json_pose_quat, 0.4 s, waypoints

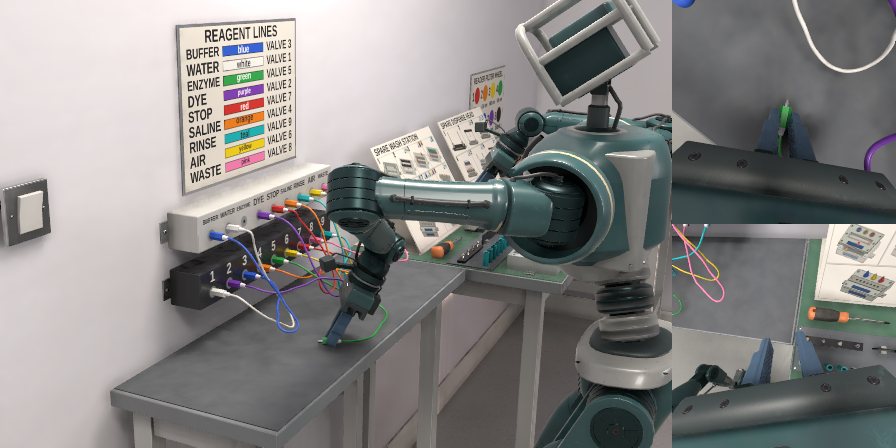R 367 -396 1042, 53 19 -82, 34 -94 0, 31. L 457 178 866, 40 22 -89, 48 -88 0, 13. Base. Camera -234 1564 1516, 43 -86 -26, -90 -45 1
{"right": {"position": [0.367, -0.396, 1.042], "rotation": [0.050, -0.941, -0.163, -0.292], "gripper": 0.031}, "left": {"position": [0.457, 0.178, 0.866], "rotation": [0.059, -0.941, -0.242, -0.230], "gripper": 0.013}, "base": [0.000, 0.000, 0.000]}

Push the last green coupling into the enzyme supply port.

{"left": {"position": [0.450, 0.177, 1.023], "rotation": [0.048, -0.948, -0.210, -0.233], "gripper": 0.000}}
